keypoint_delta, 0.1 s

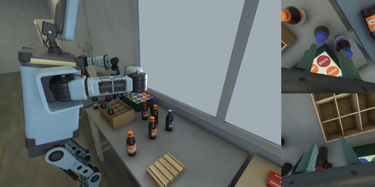R -108 464 930, -10 99 -8, -61 0 79, 47. L -270 448 1276, -9 100 3, 21 -1 98, 47. Base. Camera 1444, -1 42 91, 100 3 0

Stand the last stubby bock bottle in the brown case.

R552511509503500500503501500 L500501500500499500500499500 B500500500
